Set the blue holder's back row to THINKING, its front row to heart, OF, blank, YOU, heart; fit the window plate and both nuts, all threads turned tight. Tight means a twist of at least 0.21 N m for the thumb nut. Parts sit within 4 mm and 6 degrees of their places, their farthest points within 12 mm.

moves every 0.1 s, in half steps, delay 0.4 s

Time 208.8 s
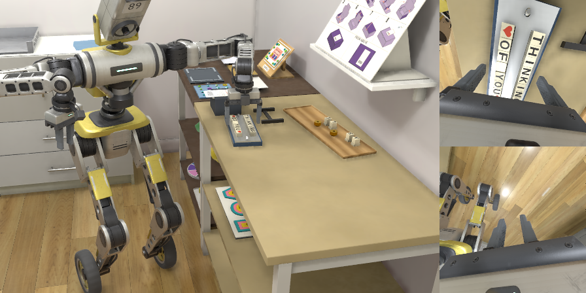C527 R383680604489599507450500413030e317632603 L525693682500600500599500511104e525640754

L502500500500498500460
L514496503500494500460
L529490506500488500460
L549488510498482500472
L563488513498476498500
L575490515497470493500
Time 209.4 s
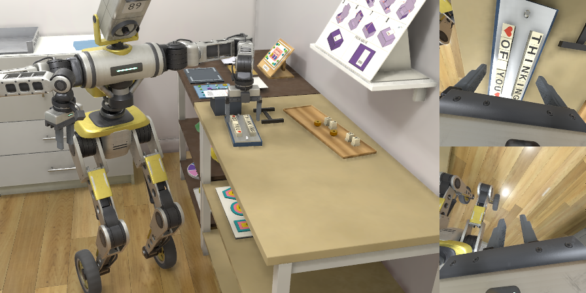C527 R383680604489599507450500413030e317632603 L525691682500600500599500513072e525639755

L581490514494468489500
L581492514491468484500
L579494514489470482500
L575496513487472481500
L573498513487472481500
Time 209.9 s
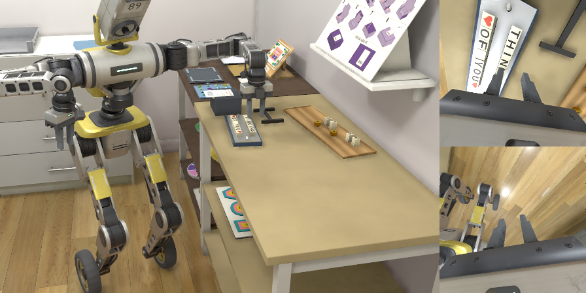C527 R383680604489599507450500413030e317632603 L539688685502600499595498531036e524639756

L571498514487472481500
L571500514485474483500
L573502513483474482500
L575504513483472482500
L577506513482472486500
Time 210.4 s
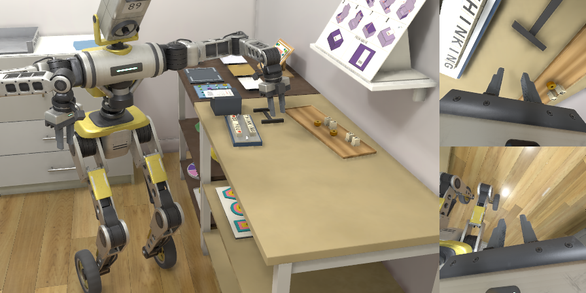C527 R383680604489599507450500413030e317632603 L560686689519598492582489557036e522639760

L576506515482472488500
L571508514483474493500
L563510511487478495500
L549510508490484498500
L536506505494488501500
